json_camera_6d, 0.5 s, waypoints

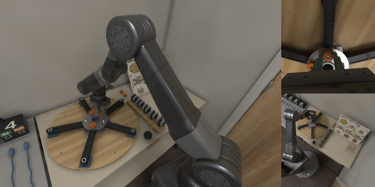R -234 114 774, -9 79 60, 89 33 -31, 28. Base. Camera 641, 9 -79 -61
{"arm": {"position": [-0.234, 0.114, 0.774], "rotation": [0.445, -0.512, 0.735, 0.891, 0.332, -0.309], "gripper": 0.028}, "base": [0.000, 0.000, 0.000]}

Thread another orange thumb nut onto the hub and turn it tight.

{"arm": {"position": [-0.235, 0.114, 0.774], "rotation": [0.404, -0.527, 0.748, 0.911, 0.306, -0.276], "gripper": 0.043}, "base": [0.000, 0.000, 0.000]}
